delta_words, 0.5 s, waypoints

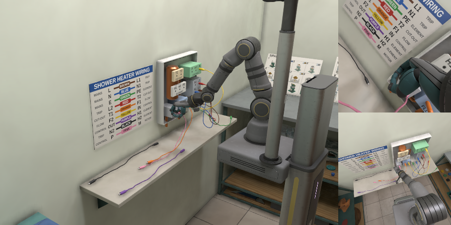R 33 666 1630, -33 94 13, -87 -35 35, 0, tips 14 33 91, 16 42 92, 5 37 57. Base. Camera 835, 0 37 93, 100 -1 0

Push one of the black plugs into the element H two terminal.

R left 16 down 51 near 13 tipnear 17 cw 33 tipleft 8 open 1t501502499i500499499m500500500 B500500500
